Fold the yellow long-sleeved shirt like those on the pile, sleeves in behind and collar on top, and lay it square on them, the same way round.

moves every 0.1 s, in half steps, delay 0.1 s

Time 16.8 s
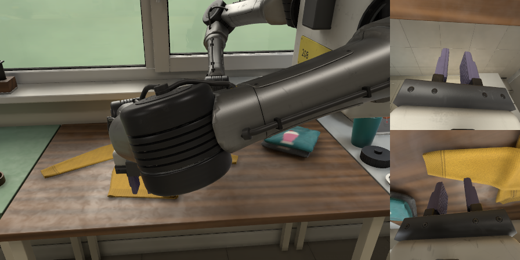C527 R520626477504600500400504504032e523539548 L469609392504600500600496496024e494536320

R533522486501500506500 L496496469499500507500e509488473
R530520487501500506500 L497498472501500506500e508486476
R518512491 L497498481
R507506496
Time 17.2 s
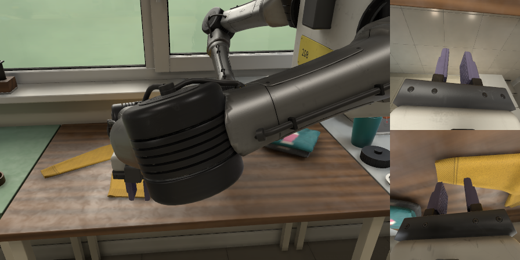C527 R526630474500600500400500505032e522544546 L468609386500600500600500496024e496534315

hold
R501500502
hold
R502506499
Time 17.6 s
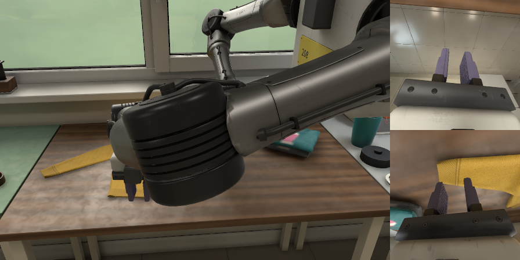C527 R527630474500600500400500504032e522545546 L468609386500600500600500496024e496534315

R500516500
R500524500
R502530499
R501530497
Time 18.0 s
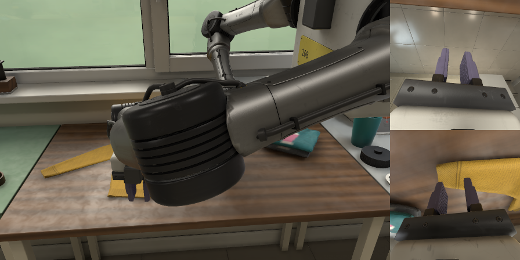C527 R527634474500600501400500504032e522546545 L468609386500600500600500496024e496534315

R501530497
R502528499
R502524499
R500514500
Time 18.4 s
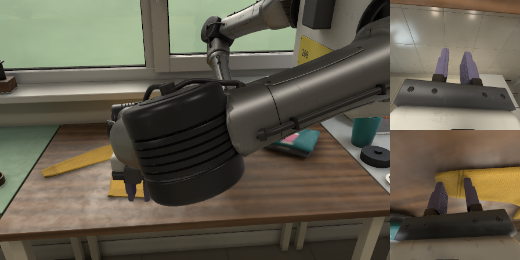C527 R527640474500600501400500505032e521550543 L468609386500600500600500496024e496534315

hold
hold
hold
R496504500500500500490
R494504501
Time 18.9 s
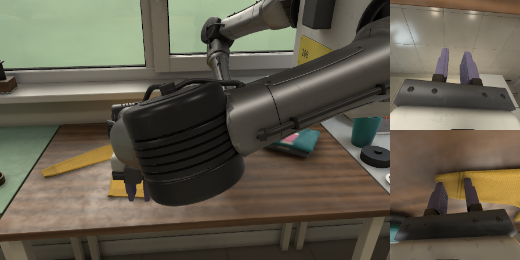C527 R527641474500600500400500504032e521551542 L468609386500600500600500496024e496534315

hold
R496504500
hold
R500504500500500500497
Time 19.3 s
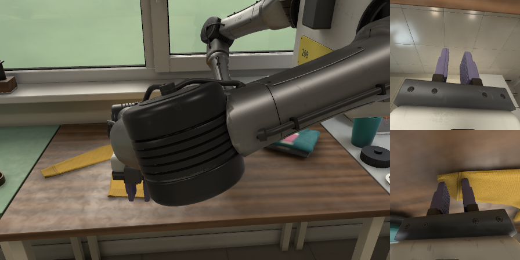C527 R526641474500600500400500504022e521550542 L468609386500600500600500496024e496534315

hold
hold
R497504499501500502490
R494504501
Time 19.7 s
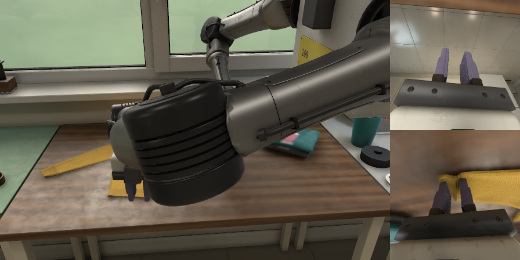C527 R526641474500600500400500504020e521550543 L468609386500600500600500496024e496534315

hold
R496504500500500500500
hold
hold
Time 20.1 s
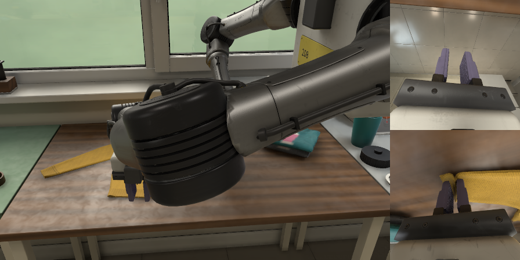C527 R526641474500600500400500504010e521550542 L468609386500600500600500496024e496534315

hold
R497504499500500500495
R496504500500500500495
R496504500501500502495
hold
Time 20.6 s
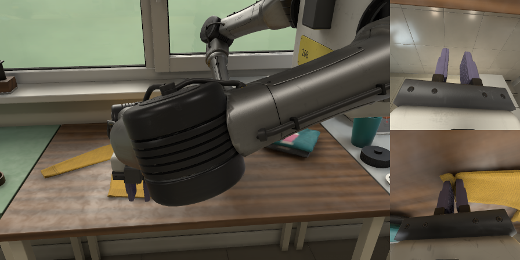C527 R525641474500600500400500504005e520550542 L468609386500600500600500496024e496534315

R500504500500500500500
hold
hold
R500504500500500500490
hold
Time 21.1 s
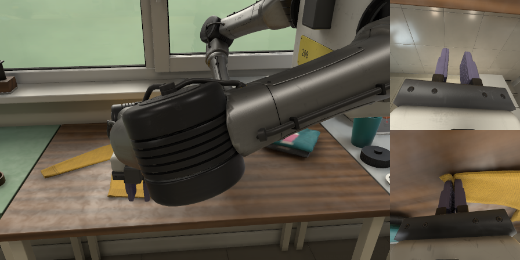C527 R525641474500600500400500504004e521550542 L468609386500600500600500496024e496534315

hold
hold
R496488500
R490472498
R484460499e495474507
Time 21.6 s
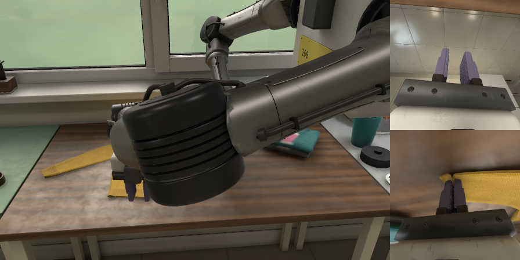C527 R524639474500600500400500504004e521549543 L468609386500600500600500496024e496534315

R481454498e493470508
R479452497e495470507
R476450496
R471450496
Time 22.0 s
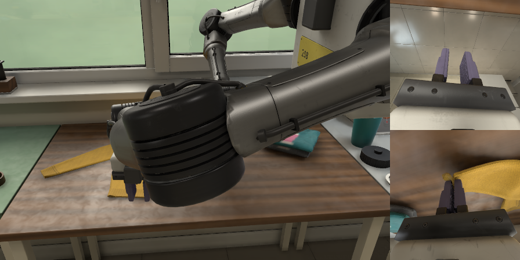C527 R521631474500600500400500504004e520544544 L468609386500600500600500496024e496534315

R467452496
R464454496
R459454494
R453452492
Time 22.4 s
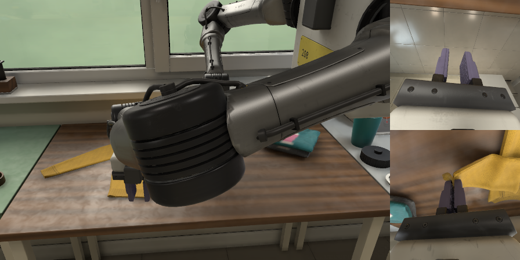C527 R513619473500600500400500504004e518536546 L468609386500600500600500496024e496534315

R447450493
R441450489
R434450488e473462487
R431454487e472464485
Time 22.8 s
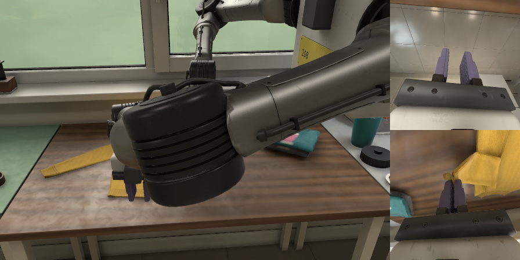C527 R502608470500600500400500504004e514529544 L468609386500600500600500496024e496534315

R428458487
R428468485
R425476484
R426486486501502502500
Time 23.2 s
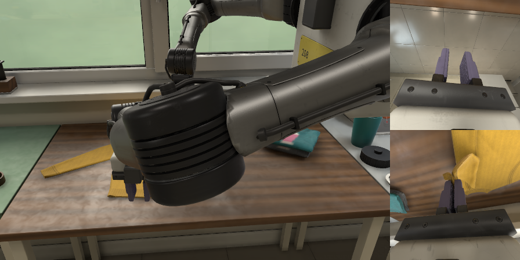C527 R486600467500600500400500504004e508525539 L468609386500600500600500496024e496534315

R426494486501506502500
R424504487500510500500
R423510485498512501500e467502465
R423514485498512501500e464500460
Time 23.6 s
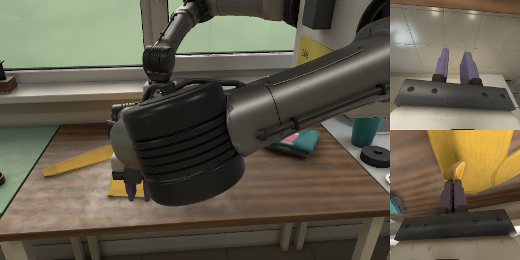C527 R470600464500600500400500509004e501525533 L468609386500600500600500496024e496534315

R425516484501512502500e466508459
R432520485501512502500e468512458
R441522485501514502500e475518463
R449520487500516500500e479518468
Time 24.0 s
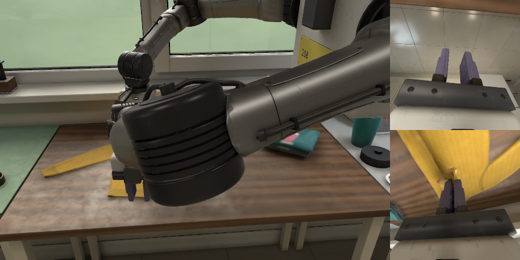C527 R455604461500600500402500518004e495527524 L468609386500600500600500496024e496534315

R457522486500518500500e479512466
R463524485499520503500e483516470
R468524485499522503500e487520473
R472526489500520500500e486518471
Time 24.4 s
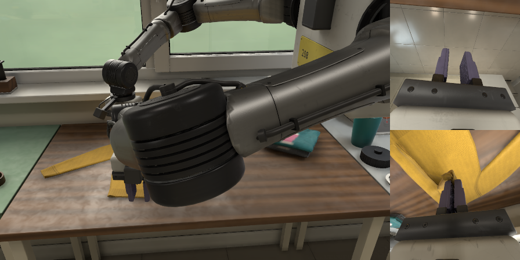C527 R446608458500600500405500531004e491531517 L468609386500600500600500496024e496534315

R477528489500518500500
R480526487500516500500
R486524489500516500500
R492514493
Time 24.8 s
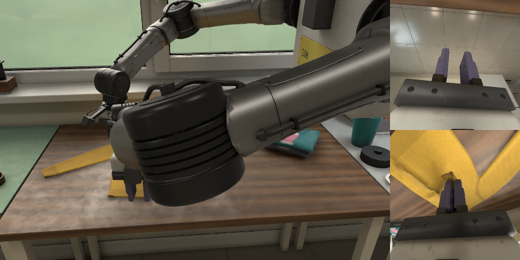C527 R442613455500600500409500542003e489533513 L468609386500600500600500496024e496534315

hold
hold
hold
hold
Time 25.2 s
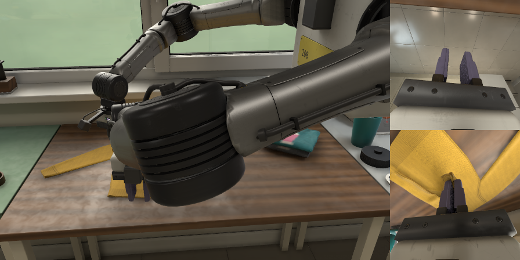C527 R441615454500600500411500546003e489535511 L468609386500600500600500496024e496534315

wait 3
R508504498503508501500
R515508495505514502500
R522512491507518501500
R524514490507520501500
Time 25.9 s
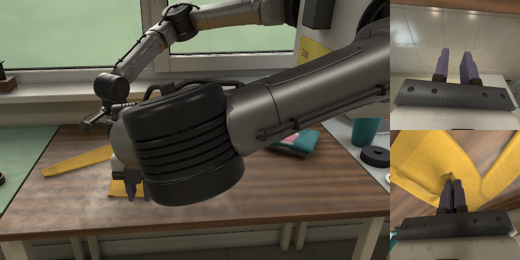C527 R443616454499600503414498551003e488535511 L468609386500600500600500496024e496534315

R529514490507524501500
R530514489507526501500
R531516487509526500500
R531516487510528502500
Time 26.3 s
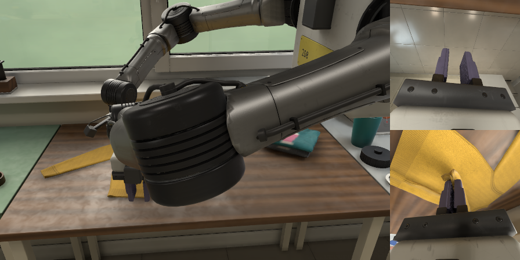C527 R449619452500600508425494566003e488537509 L468609386500600500600500496024e496534315

R533516486511530504500
R536516487511530504500e493506481
R535518485511530504500
R534516483512532505500
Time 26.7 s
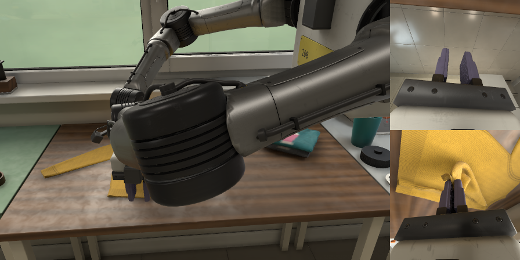C527 R455622449500599515438488578003e487538507 L468609386500600500600500496024e496534315

R537518484513532507500
R535516485513532507500
R534516483512532505500
R531516482512530505500
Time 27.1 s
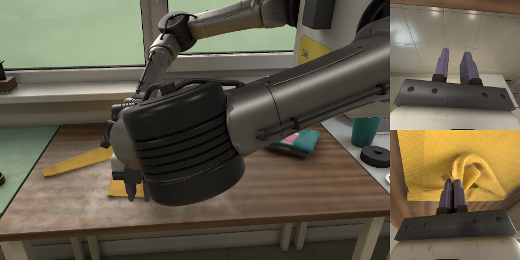C527 R464626446500597525461477589003e486543501 L468609386500600500600500496024e496534315

R532516484513528507500
R530516485513528507500
R529516486511526508500
R526516485511524508500e496512473
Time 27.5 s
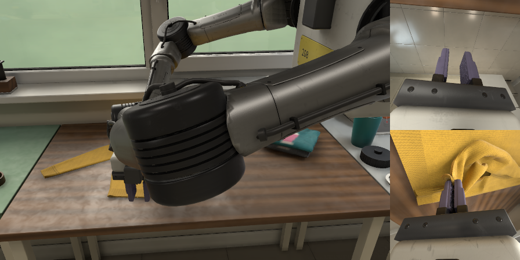C527 R470630442501594533482468593003e486547496 L468609386500600500600500496024e496534315

R524514486511520508500
R521514485510518506500
R521512487510518506500
R517510489507516505500
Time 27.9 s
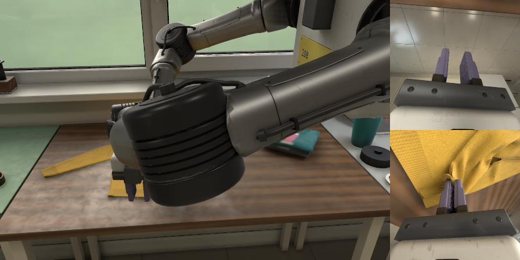C527 R475633439501592540498460592003e485550490 L468609386500600500600500496024e496534315

R509506496504510504500
hold
hold
hold
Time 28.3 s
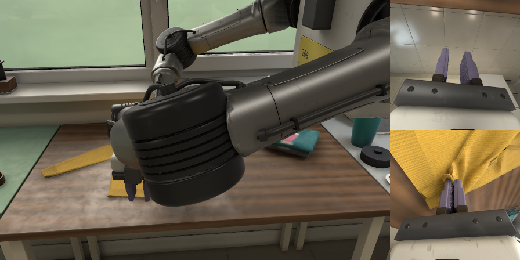C527 R477634438501591542504458591003e486551489 L468609386500600500600500496024e496534315

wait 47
R500500500500500500523
hold
hold
hold
hold
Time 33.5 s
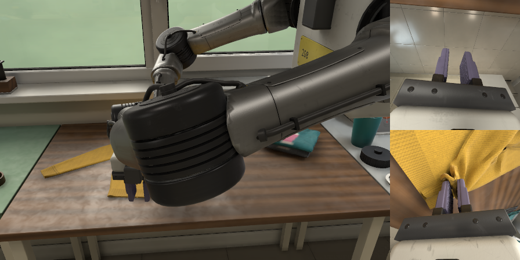C527 R477634438501591542504458591016e486551489 L468609386500600500600500496024e496534315

hold
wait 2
R501498497
R499480489
R499460480
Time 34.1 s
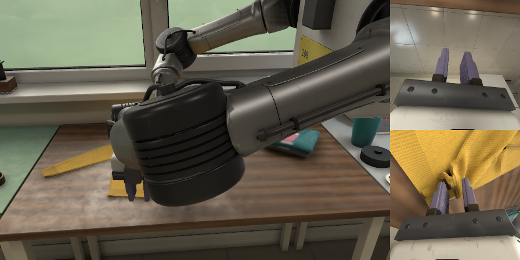C527 R477633438502591542504458591026e486551489 L468609386500600500600500496024e496534315

R497456481499496498500
R498466487498490496500
R500476500495484494500
R499482507492478493500
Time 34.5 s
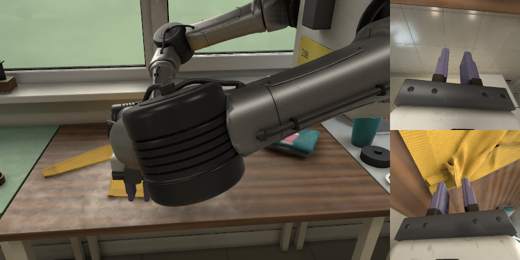C527 R477625435501591540497460591026e484547489 L468609386500600500600500496024e496534315

R498490510494484496500
hold
hold
R501500497
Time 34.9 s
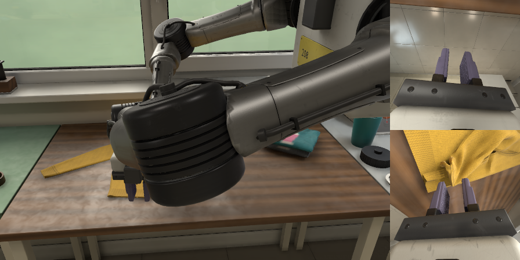C527 R477623436500593538490462592026e484545492 L468609386500600500600500496024e496534315

hold
R500500500
R498498505499494498518
R499492516495482494500
R499486530491474491500e504476538
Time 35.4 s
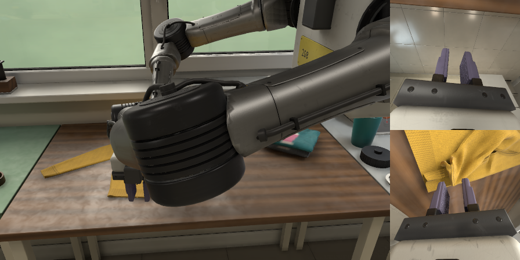C527 R477623436499593538488462592026e484545492 L468609386500600500600500496024e496534315

R497486539488470490500e507470550
R496488545488468490500
R496490549488466490500
R496492555488466490500
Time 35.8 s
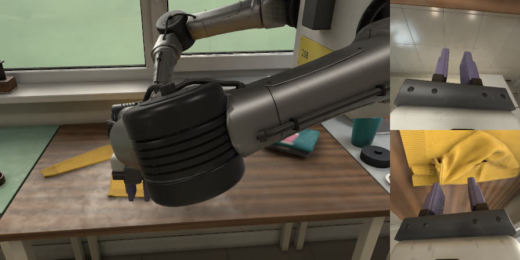C527 R476620445499596529464472589044e487539505 L468609386500600500600500496024e496534315

R497492557488466490500
R496494558488466490500
R496498555488464490500
R496500555488464490500
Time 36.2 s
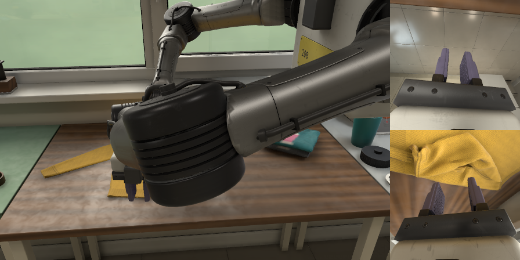C527 R475619457499598521440483578044e493535519 L468609386500600500600500496024e496534315

R497500553490462494500
R496502551493462495500e530482546
R496504551494464496500e530484541
R496508551492464497500e530488538
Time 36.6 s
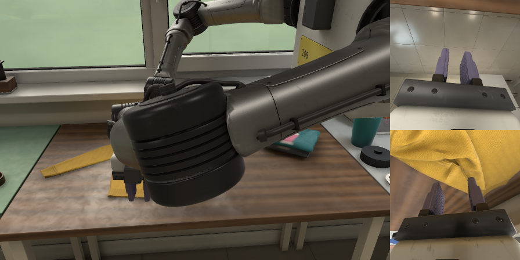C527 R475619467500599514422491562044e498532527 L468609386500600500600500496024e496534315

R498510550492464497500e530486537
R498510550493466499500
R497510548493468499500
R498512546494470496500
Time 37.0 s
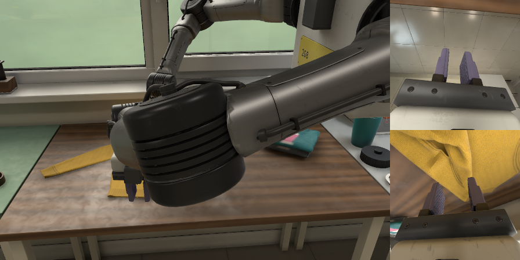C527 R474621477498600508409495540044e504530535 L468609386500600500600500496024e496534315

R497512544494472496500
R498512541495472498500
R500514540495474498500
R500514536495478498500
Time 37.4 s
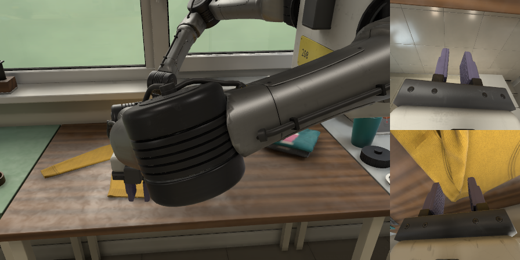C527 R473624488499600503402498517044e511529541 L468609386500600500600500496024e496534315

R498514532497480499500
R499510525497484499500
hold
R499500503500498500500
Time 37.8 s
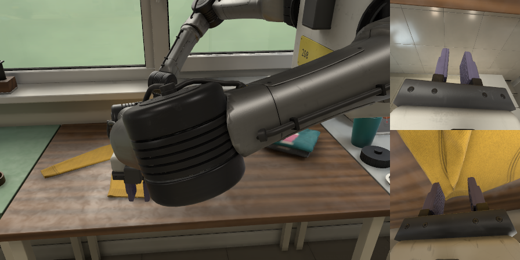C527 R473626494500600500400500504044e514529543 L468609386500600500600500496024e496534315

hold
hold
hold
R501510502
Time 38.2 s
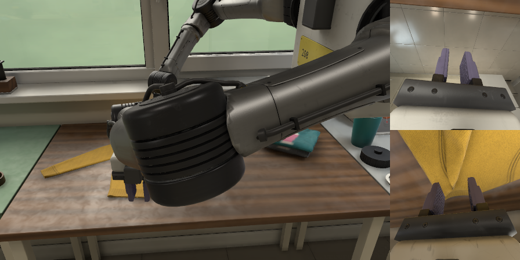C527 R473626494500600500400500504044e513529543 L468609386500600500600500496024e496534315

R501520502
R502530504
R502532504
R503534505e503526496
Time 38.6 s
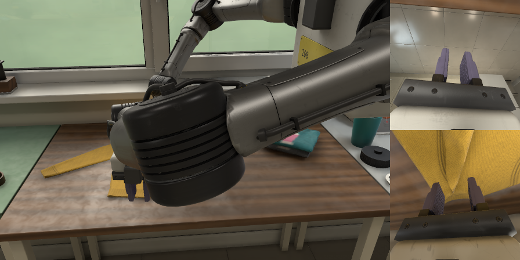C527 R473631494500600500400500504044e513531543 L468609386500600500600500496024e496534315

R502534504e503528496
R502532504
R501524502
R501512502
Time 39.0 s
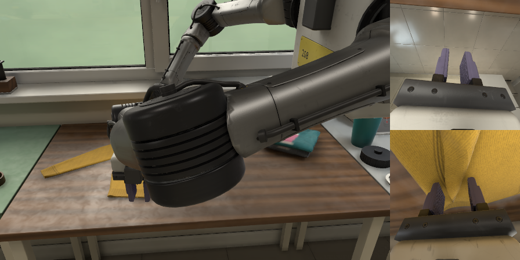C527 R474638495500600500400500504044e513536541 L468609386500600500600500496024e496534315

hold
R500500500
hold
R500500500500500500476
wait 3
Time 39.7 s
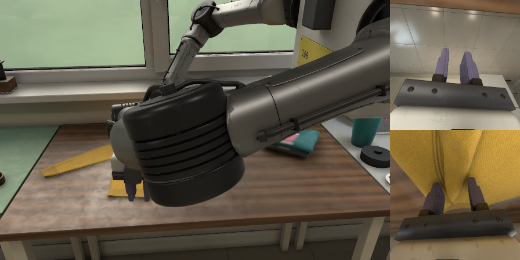C527 R474639495500600500400500504040e512537541 L468609386500600500600500496024e496534315

hold
hold
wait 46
R500500500500500500490
R500500500500500500490
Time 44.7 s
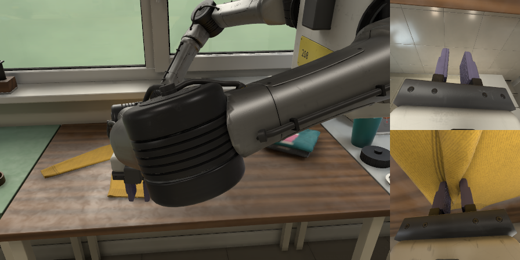C527 R474639495500600500400500504020e512537541 L468609386500600500600500496024e496534315

R500500500500500500490
R500500500500500500491
R500500500500500500495
R500500500500500500495
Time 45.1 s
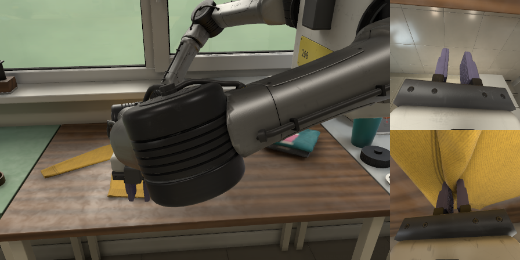C527 R474639495500600500400500504006e512537541 L468609386500600500600500496024e496534315

hold
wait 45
R501494502
R502488504
R504486504
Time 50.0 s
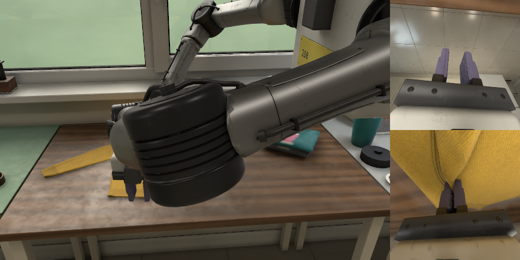C527 R474638495500600500400500504003e513537541 L468609386500600500600500496024e496534315

R507486505
R508486507
R509486509
R513488512
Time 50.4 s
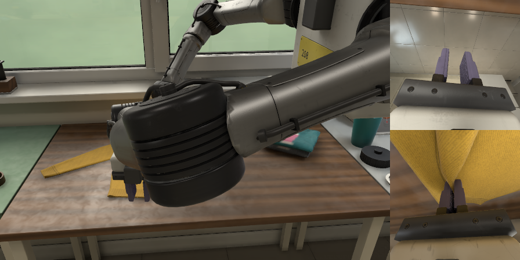C527 R475635496500600500400500504003e515535543 L468609386500600500600500496024e496534315

R517492512
R520494513
R520496513
R519496511
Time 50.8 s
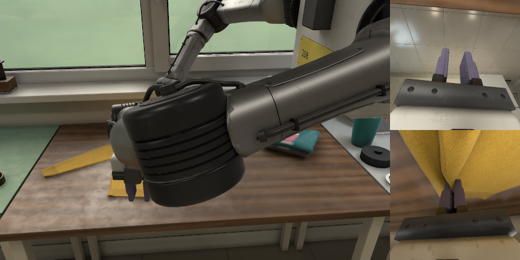C527 R479633499500600500400500504003e519533547 L468609386500600500600500496024e496534315

R518500509
R515504508
R513510509
R510512506
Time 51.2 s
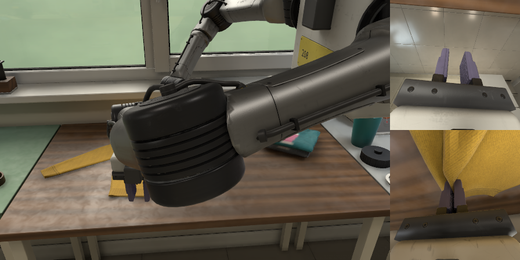C527 R482633501500600500400500504003e522533549 L468609386500600500600500496024e496534315

R507510505
R504506503
hold
hold
